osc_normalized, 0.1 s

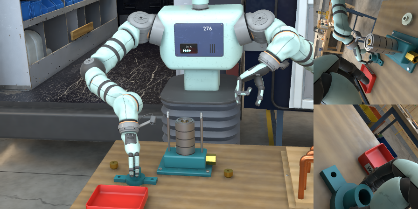R 615 -140 37, 0 0 -100, 97 23 0, 28, tips 13 18 104, 18 59 105, 3 58 105. L 533 190 237, 42 -3 -91, 8 100 0, 26, tips 13 -13 104, 13 -65 105, 5 -37 62. Base. Camera 1831 192 673, -93 -19 -32, -19 98 -4

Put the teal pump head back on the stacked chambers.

[0.000, 0.000, 0.049, 0.000, 0.000, 0.000, 0.68, 0.000, 0.006, -0.007, -0.002, -0.007, -0.002, -0.001, -0.014, -0.002, 0.000, 0.000, 0.000, 0.000, 0.000, 0.000, 0.36, 0.000, 0.000, 0.000, 0.000, 0.000, 0.000, 0.000, 0.000, 0.000, 0.000, 0.000, 0.000]
